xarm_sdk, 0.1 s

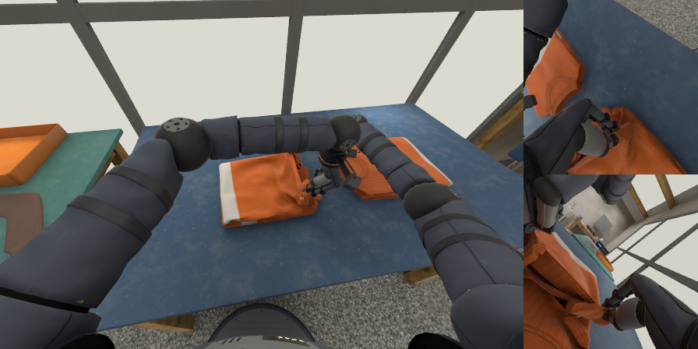R 654 -111 881, 17 57 -80, -14 82 55, 0, tips 13 37 125, 23 47 125, 6 49 125, -10 43 56, -22 41 51. L 464 -143 880, 8 56 -82, -14 82 55, 0, tips 15 -38 124, 25 -51 126, 7 -53 126, -10 -43 56, -22 -42 51. Base. Head 0 48. Camera 129 0 1327, 67 0 -74, 0 -100 0
right.set_servo_cartesian([653.7, -110.8, 881.2, 145.5, 12.8, -178.9])
right.set_gripper_position(0)
right.move_thumb(13.0, 37.4, 125.1)
right.move_index(23.4, 47.3, 124.7)
right.move_middle(6.0, 49.5, 125.0)
right.move_ring(-9.9, 42.7, 56.1)
right.move_little(-21.7, 41.4, 51.2)
left.set_servo_cartesian([464.1, -143.2, 880.1, 146.1, 8.3, -176.1])
left.set_gripper_position(0)
left.move_thumb(14.7, -38.4, 124.3)
left.move_index(25.2, -51.5, 126.0)
left.move_middle(6.5, -53.5, 126.0)
left.move_ring(-10.5, -42.7, 55.7)
left.move_little(-22.1, -41.6, 50.8)
base.move(0.0, 0.0, 0.0)
head.move(-0.1, 48.0)

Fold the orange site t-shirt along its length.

right.set_servo_cartesian([654.8, -115.7, 861.1, 144.0, 12.3, -179.3])
right.move_thumb(19.5, 74.8, 106.6)
right.move_index(18.2, 31.7, 117.2)
right.move_middle(4.2, 34.0, 115.1)
right.move_ring(-10.0, 43.0, 55.8)
right.move_little(-21.0, 40.6, 52.0)
left.set_servo_cartesian([464.1, -148.2, 861.0, 145.1, 8.0, -176.0])
left.move_thumb(19.7, -71.6, 107.5)
left.move_index(18.5, -33.3, 117.6)
left.move_middle(4.5, -35.1, 115.1)
left.move_ring(-10.7, -42.6, 55.6)
left.move_little(-21.6, -41.3, 50.7)
